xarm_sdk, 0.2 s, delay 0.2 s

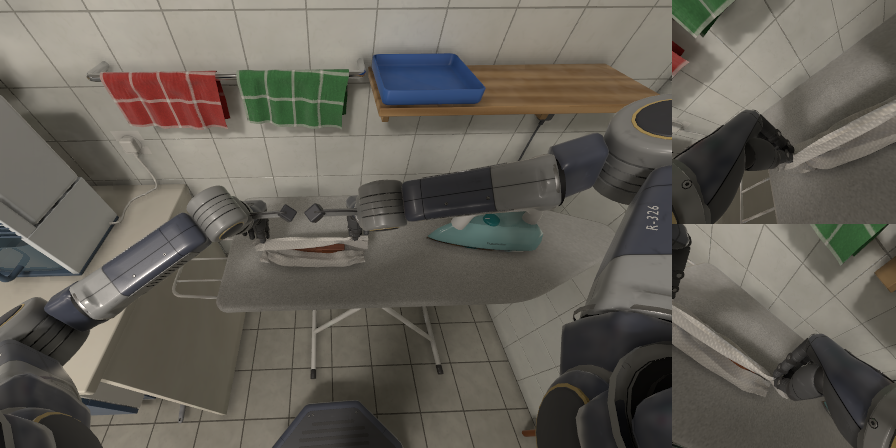R 492 -74 1001, 0 0 -100, 100 1 0, 0, tips 15 38 125, 22 49 125, 4 49 125, -12 47 121, -28 49 109. L 515 144 977, 0 0 -100, -100 -1 0, 0, tips 13 -40 126, 22 -50 125, 3 -50 127, -13 -47 122, -27 -49 109. Base. Camera 111 -5 1493, 64 -4 -77, -7 -100 0
right.set_servo_cartesian([491.5, -74.2, 1001.0, 180.0, -0.2, 90.5])
right.set_gripper_position(0)
right.move_thumb(14.8, 38.4, 124.7)
right.move_index(22.3, 49.1, 125.3)
right.move_middle(4.4, 48.8, 124.8)
right.move_ring(-12.4, 47.0, 121.2)
right.move_little(-27.9, 48.7, 109.4)
left.set_servo_cartesian([515.1, 144.4, 977.1, -179.9, -0.2, -89.7])
left.set_gripper_position(0)
left.move_thumb(13.2, -40.4, 125.9)
left.move_index(21.6, -49.7, 125.5)
left.move_middle(3.0, -49.8, 126.8)
left.move_ring(-12.6, -47.2, 121.9)
left.move_little(-27.1, -48.9, 109.0)
base.move(0.0, 0.0, 0.0)

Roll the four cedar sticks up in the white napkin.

right.set_servo_cartesian([468.1, -72.0, 985.2, 180.1, -0.2, 90.5])
right.move_thumb(18.6, 68.7, 110.4)
right.move_index(19.0, 33.4, 117.9)
right.move_middle(4.9, 42.4, 121.4)
right.move_ring(-12.4, 46.9, 121.1)
right.move_little(-27.8, 48.6, 109.4)
left.set_servo_cartesian([497.1, 145.1, 965.4, -180.0, -0.1, -89.7])
left.move_thumb(18.3, -75.3, 110.5)
left.move_index(18.9, -31.6, 117.7)
left.move_middle(4.8, -38.9, 121.1)
left.move_ring(-12.6, -47.7, 121.8)
left.move_little(-27.9, -49.7, 109.0)
base.move(-0.1, 0.2, 0.0)
